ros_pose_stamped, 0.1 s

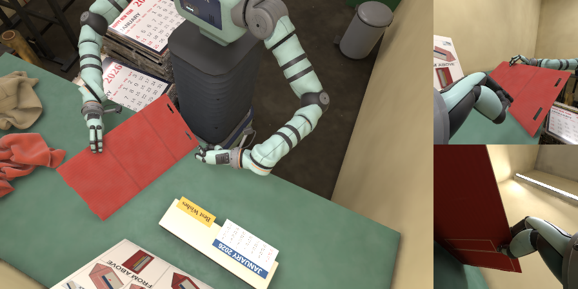R 680 62 122, 66 57 -49, 21 49 85, 0, tips 12 32 104, 18 41 105, 3 44 104. L 482 291 92, -15 -81 -57, -89 36 -28, 0, tips 17 -37 68, 14 -40 105, 5 -36 63. Base. Camera 769 544 904, -36 -24 -90, -60 80 2
right_pose: {position: {x: 0.6800, y: 0.0619, z: 0.1216}, orientation: {x: 0.263, y: 0.822, z: 0.429, w: 0.265}}
right_gripper: {position: 0.0000}
right_thumb: {thumb_x: 0.0123, thumb_y: 0.0324, thumb_z: 0.1039}
right_index: {index_x: 0.0184, index_y: 0.0412, index_z: 0.1046}
right_middle: {middle_x: 0.0027, middle_y: 0.0442, middle_z: 0.1042}
left_pose: {position: {x: 0.4816, y: 0.2910, z: 0.0924}, orientation: {x: 0.441, y: -0.769, z: 0.353, w: 0.299}}
left_gripper: {position: 0.0000}
left_thumb: {thumb_x: 0.0173, thumb_y: -0.0373, thumb_z: 0.0677}
left_index: {index_x: 0.0144, index_y: -0.0401, index_z: 0.1046}
left_middle: {middle_x: 0.0049, middle_y: -0.0364, middle_z: 0.0628}
base: {forward: 0.0000, left: 0.0000, turn_left: 0.000}

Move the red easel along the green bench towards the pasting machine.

right_pose: {position: {x: 0.7012, y: 0.0547, z: 0.1028}, orientation: {x: 0.261, y: 0.818, z: 0.448, w: 0.248}}
right_thumb: {thumb_x: 0.0193, thumb_y: 0.0614, thumb_z: 0.0879}
right_index: {index_x: 0.0153, index_y: 0.0223, index_z: 0.0936}
right_middle: {middle_x: 0.0037, middle_y: 0.0342, middle_z: 0.0982}
left_pose: {position: {x: 0.5029, y: 0.2819, z: 0.0835}, orientation: {x: 0.443, y: -0.769, z: 0.353, w: 0.297}}
left_thumb: {thumb_x: 0.0173, thumb_y: -0.0374, thumb_z: 0.0678}
left_index: {index_x: 0.0137, index_y: -0.0408, index_z: 0.1051}
left_middle: {middle_x: 0.0048, middle_y: -0.0366, middle_z: 0.0628}
